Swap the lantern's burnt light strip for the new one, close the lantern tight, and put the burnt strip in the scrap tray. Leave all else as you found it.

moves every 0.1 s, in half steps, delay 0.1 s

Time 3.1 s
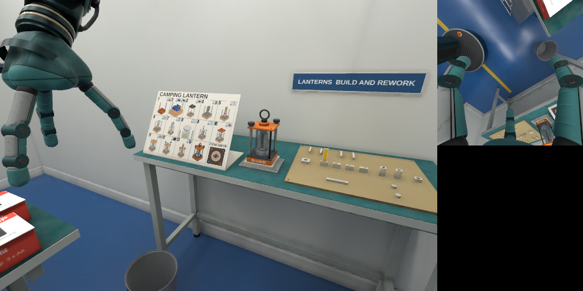C521 R442529327500600500511500599148t500416653i573542653m427542653e479452293

hold
R500494500
R500480500e500480500
R500464500e500464500
R500454500e500452500
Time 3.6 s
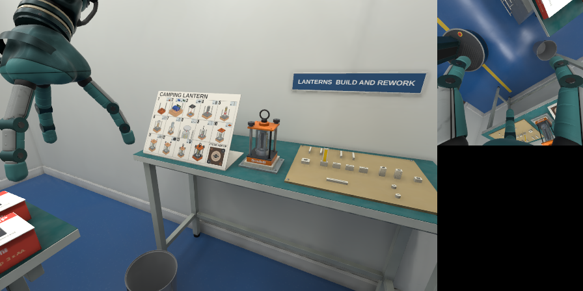C521 R442525328500600500511500599148t500416653i573542653m427542653e479447293

R502452498e500452500
R500460500e502458498
R500476500e502478498
hold
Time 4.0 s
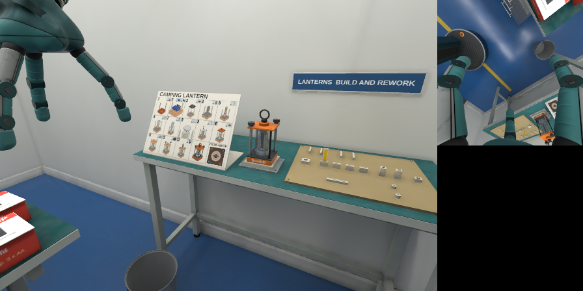C521 R442517327500600500511500599148t500416653i573542653m427542653e479439293

hold
hold
hold
hold
R494498493500498500500t500505500i496498500m504498500
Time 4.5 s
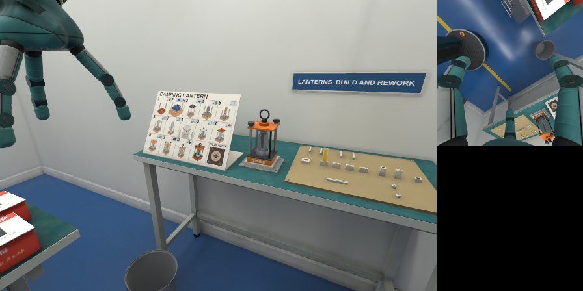C521 R442517328500600500511500599148t500416653i573542653m427542653e479439293

R487498488500496500500t500510500i491495500m509495500
Rt500511500i490494500m510494500
R495500497t500509500i491495500m509495500
R500500500t500507500i491495500m509495500
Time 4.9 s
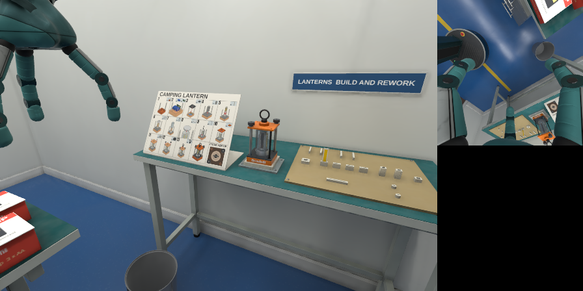C521 R440517326500600500509500600129t500427653i563536653m437536653e478439292

Rt500505500i491495500m509495500
Rt500505500i491495500m509495500
Rt500506500i491495500m509495500
Rt500508500i490495500m509495500
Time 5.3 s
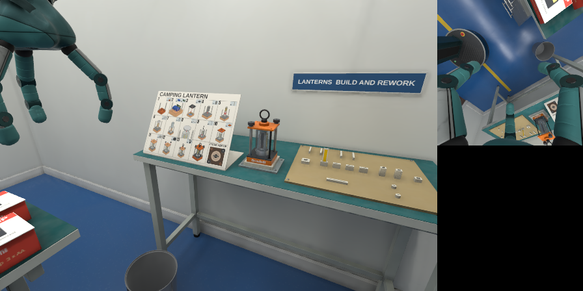C521 R440517326500600500509500600108t500434653i552530653m448530653e478439292

Rt500508500i490494500m510494500
Rt500508500i490494500m510494500
R498502500t500508500i490494500m510494500
R492504500502504500500t500508500i490494500m510494500
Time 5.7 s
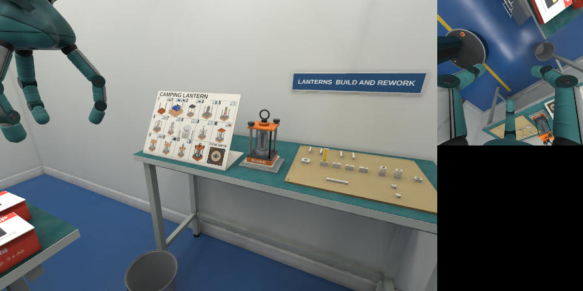C521 R440517326500600500509500600083t500444653i541524653m459524653e478440292

R485510497503508497500t500508500i489494500m511494500
R477512497507510496500t500511500i489494500m511494500
R470518492509514496500t500512500i489494500m511493500e484532485
R461518488509518496500t500513500i495497500m505497500e485544477
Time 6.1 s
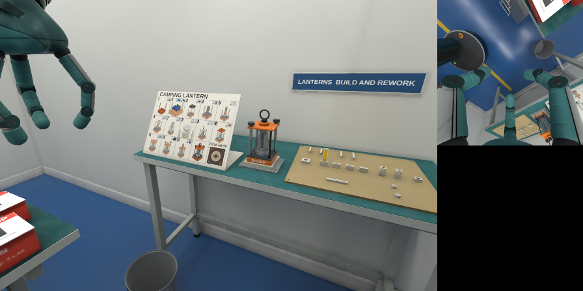C521 R436519326502600504515496599056t500456653i528516653m472516653e476445290

R457522483510520498500t500513499i495497499m505497499e484558473
R454522477510524498500t500510499i498499499m502499499e487558468
R454522469510526498500t500511496i483490493m517490493
R454522457508528500500t500502500i499499500m501499500
